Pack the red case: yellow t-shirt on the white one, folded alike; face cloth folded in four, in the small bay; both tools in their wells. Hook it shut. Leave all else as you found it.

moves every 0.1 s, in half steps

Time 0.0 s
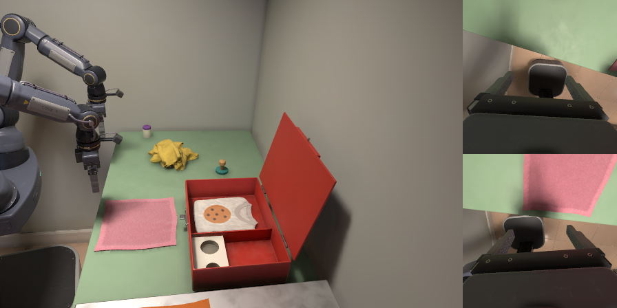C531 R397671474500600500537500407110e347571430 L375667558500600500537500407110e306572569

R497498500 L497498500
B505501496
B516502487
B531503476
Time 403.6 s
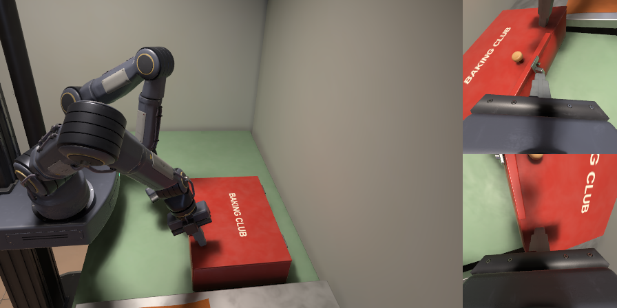C531 R492680420538592506591462517000e446568369 L472684453561558446422534448000e446573493

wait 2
L498498499
L493496505
L491496511
L489496517499498502512
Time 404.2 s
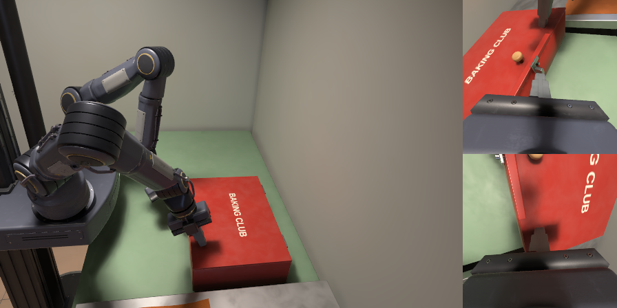C531 R492680420538592507591462517000e446568369 L471683453561558446421534448000e447572494

L483492517501488508500
L480486514501478514523
L478484513501474517500
L477486515502474520518
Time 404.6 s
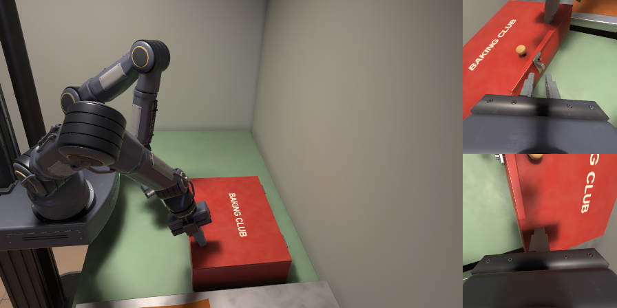C531 R492680420538592507591462517000e446568369 L467681456562564454426527438023e442567493

L477484515502474520500
L478484513502474520509
L485486508499472520500
L492490503494472519510
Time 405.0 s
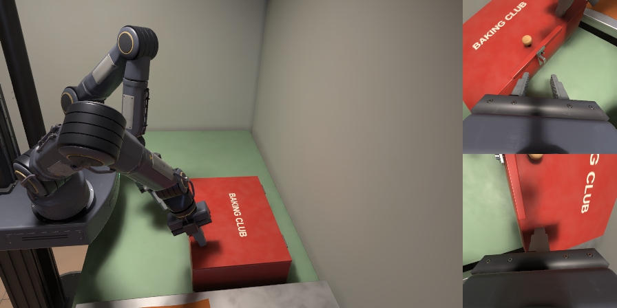C531 R492680420538592507591462517000e446568369 L463678459560573467437517424045e434558492

L494490500492474519500
L493490502492474519509
L494488500492472519500
L493490499493476518500
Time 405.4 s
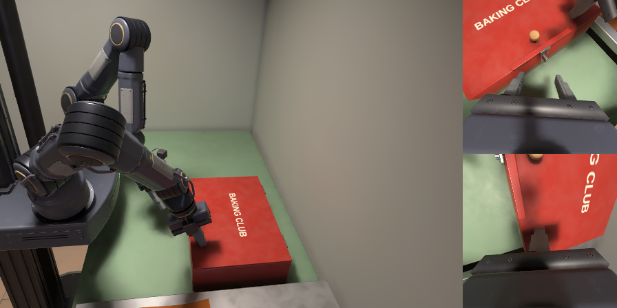C531 R492680420538592507591462517000e446568369 L462676459555579473450505414064e429554493

L494494500497484510500
L497498503499494504500
L499498502
hold
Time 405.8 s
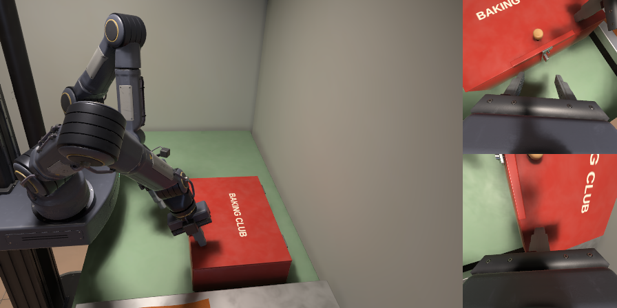C531 R492680420538592507591462517000e446568369 L462675458552582476459500409064e427552493

R496504502502500501510 L499498502500502500507
R494492500502500501508 L496490507502502501500
R493480499499500502510 L494480513503502503514
R493470499 L491476516502502504500
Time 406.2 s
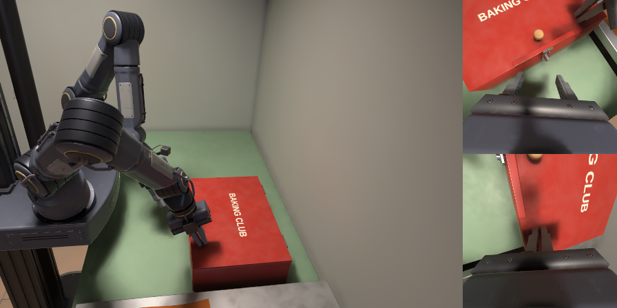C531 R492679420537593507591462516006e445566370 L462674459551583476458500409067e424550495

R494466500500500500505 L493476518502500504510
R494468500 L493478518502500504500
R493466496500500500537 L492476519502502504509
R489454491498500506500 L493464533505504507500
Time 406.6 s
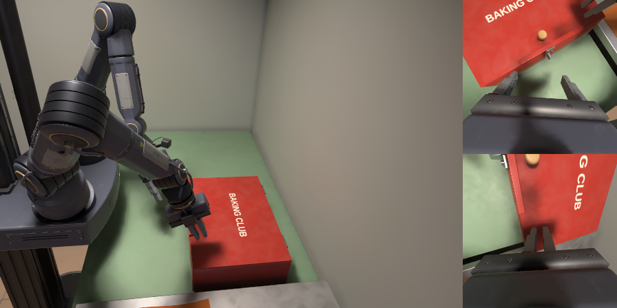C531 R490672419537593507591463517020e439560371 L460668463548585477457500410094e417545498

R487440484498500512540 L492450546507506511508
R484432481498500514540e442468498 L493442552507506514500
R484434481497500516540e446476496 L493444552507506514508
R484434481497500516540e452478501 L494442550507506514500
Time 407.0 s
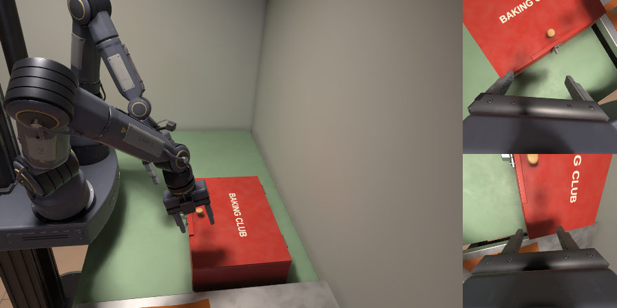C531 R488660416529596505594471517070e427553372 L459659472540589479453500412108e398537500

R485440484498500514533 L495448549508504512500
R489462491499500510500 L496468533506502508500
hold
hold
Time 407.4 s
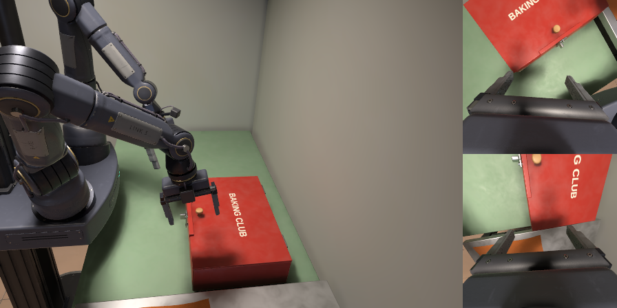C531 R486650413520598504596479518110e421550372 L458650480533593481450500413110e389536499

hold
hold
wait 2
R497500503
hold
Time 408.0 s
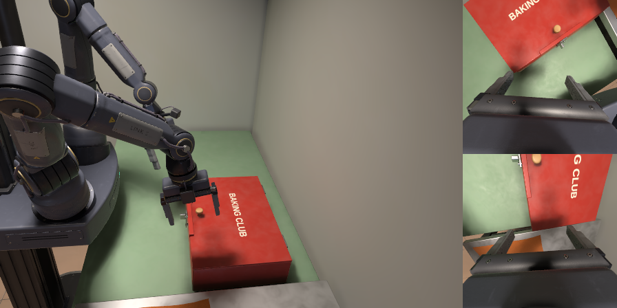C531 R486650413520598504596479517110e421550372 L459650480533593482451500413110e389536499

hold
R496498502
hold
hold
hold
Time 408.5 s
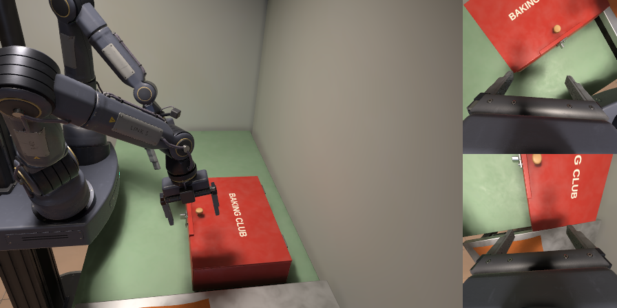C531 R486650413520598504596479517110e421550372 L459650480533593482451500413110e389536499

hold
hold
hold
hold
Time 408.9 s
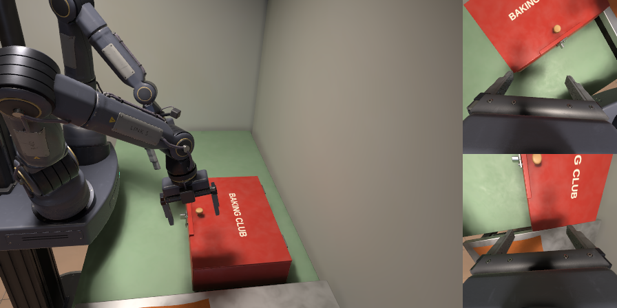C531 R486650413520598504596479517110e421550372 L459650480533593482451500413110e389536499

hold
